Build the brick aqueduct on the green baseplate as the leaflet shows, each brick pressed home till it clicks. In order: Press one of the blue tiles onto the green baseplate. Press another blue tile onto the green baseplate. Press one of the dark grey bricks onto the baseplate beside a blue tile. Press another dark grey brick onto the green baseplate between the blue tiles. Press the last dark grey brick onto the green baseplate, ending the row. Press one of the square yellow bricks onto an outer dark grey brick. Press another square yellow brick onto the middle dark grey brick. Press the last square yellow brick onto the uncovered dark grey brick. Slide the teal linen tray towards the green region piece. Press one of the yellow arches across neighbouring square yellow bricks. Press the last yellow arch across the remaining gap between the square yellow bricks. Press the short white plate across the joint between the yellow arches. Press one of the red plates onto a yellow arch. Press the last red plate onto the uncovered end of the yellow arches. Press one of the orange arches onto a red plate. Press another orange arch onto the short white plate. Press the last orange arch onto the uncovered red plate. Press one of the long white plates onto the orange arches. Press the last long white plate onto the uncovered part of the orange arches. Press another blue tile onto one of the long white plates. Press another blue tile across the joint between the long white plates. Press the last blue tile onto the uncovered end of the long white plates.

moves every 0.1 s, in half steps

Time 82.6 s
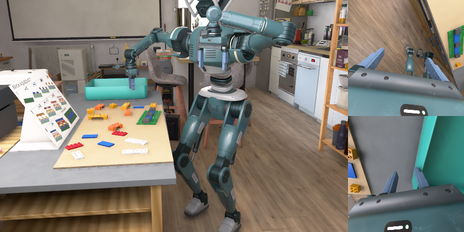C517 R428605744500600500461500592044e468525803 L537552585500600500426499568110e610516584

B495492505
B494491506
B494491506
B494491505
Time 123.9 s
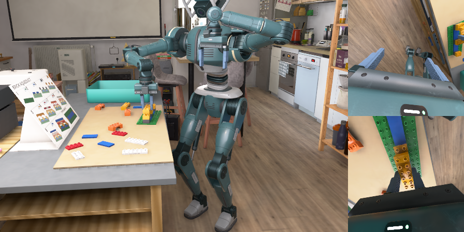C517 R461607629500600500600500492031e436546699 L539551595500600500424499565110e612516597

R499504498
hold
R500502497
hold
R502504499
R500508500
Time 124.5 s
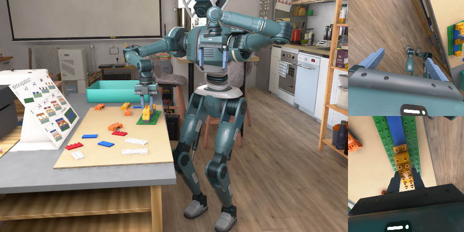C517 R461608629499600500600501492031e436546699 L539551595500600500424500565110e611516597

R500518500
R500526500
R500526500
R500522500
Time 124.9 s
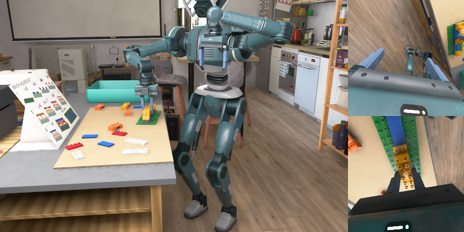C517 R461609629499600499600501492031e437547699 L539551595500600500424500565110e612516597

R500514500
R498504501
R498502501
hold
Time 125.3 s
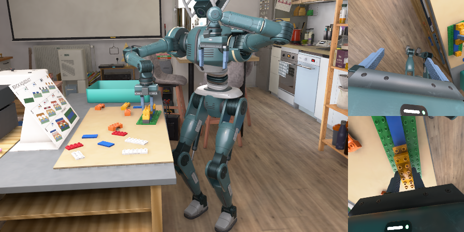C517 R461609629499600499600501492031e436547699 L539552595500600500424499565110e612516597

R500502500
hold
R500502500502500499510
hold
hold
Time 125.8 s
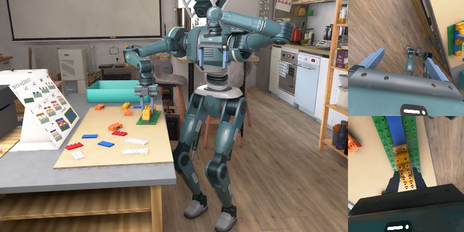C517 R461609629500600500600500492040e436547699 L539551595500600500424499565110e612516597

hold
R501496502500500500504
R500482500
R496466505
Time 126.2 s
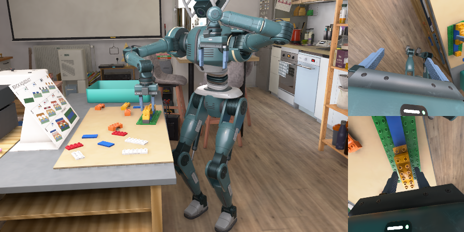C517 R461607629500600500600500492045e436546699 L539551595500600500424499565110e612516597

R482460529
R465466556
R452478576
R449490585501502502500
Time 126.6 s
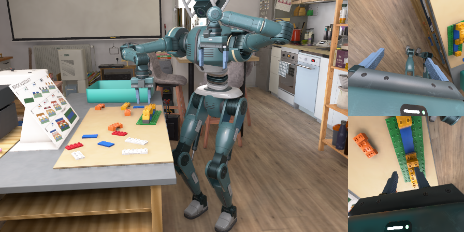C517 R455601639500600500600500492045e430543709 L539551595500600500424499565110e612516597

R445498591
R445506591
R444512589
R446516588500500500500
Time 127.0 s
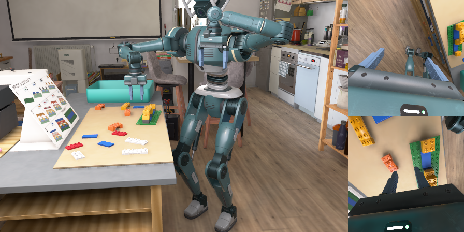C517 R444601658499600500600501491045e423542730 L539551595500600500424499565110e612516597

R446520588
R446524588
R447528587501502502500
R449530583e507490587
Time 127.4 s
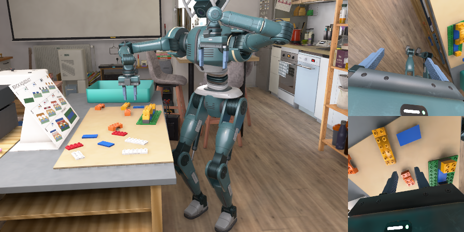C517 R433606677499600500600501490045e423543750 L539551595500600500424499565110e612516597

R457530572
R465528556
R476528541
R484522525
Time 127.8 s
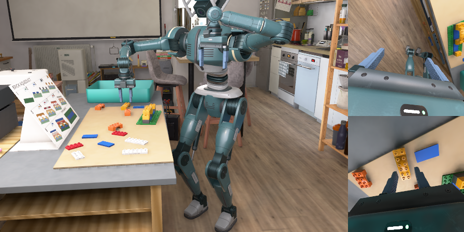C517 R426612689499600500600501490045e425541762 L539551595500600500424499565110e612516597

R492512513
hold
R500500500
hold
R500502500
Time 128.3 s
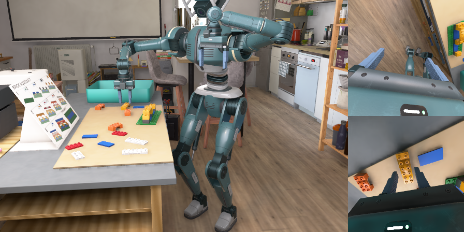C517 R425614691499600500600501490045e425542764 L539551595500600500424499565110e612516597

R499512498
R500524497
R500528497
R499522498
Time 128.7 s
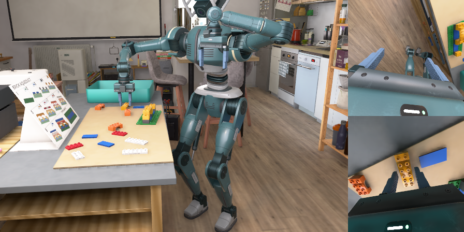C517 R424618690499600500600501490045e425543763 L539551595500600500424499565110e612516597

R500512500
hold
hold
hold
R500500500500502500460
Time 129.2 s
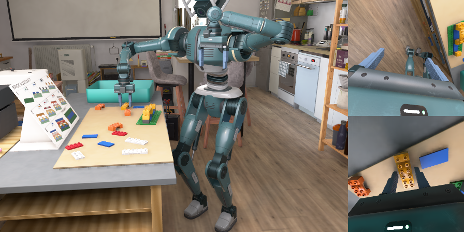C517 R425619691499600500600501490045e425544762 L539551595500600500424499565110e612516597

R500500500500502500460
R500500500500500500460
R500500500500498500464
hold
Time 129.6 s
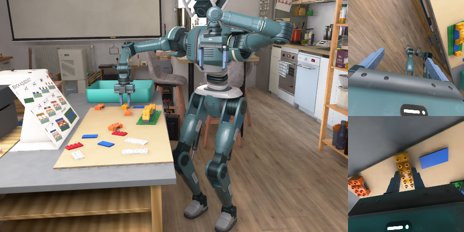C517 R425619691499600500600501490031e425544762 L539551595500600500424499565110e612516597

hold
R503492498
R508478491
R524464475
R545454456
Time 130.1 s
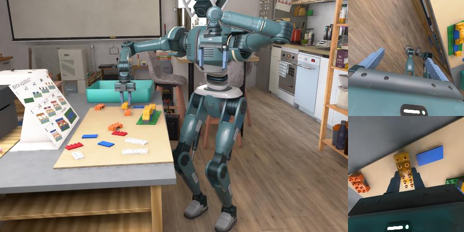C517 R427615688499600500600501490031e425543761 L539551595500600500424500565110e612516597

R561448442
R568450434e488490427
R571454432500498497500e492494419
R575456429e497496410
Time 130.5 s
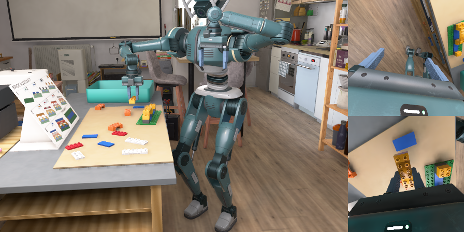C517 R440605675499600500600501491031e422542747 L539552595500600500424500565110e611516597

R576462428e502494406
R577470425e509496401
R573482431500498500500
R565494439
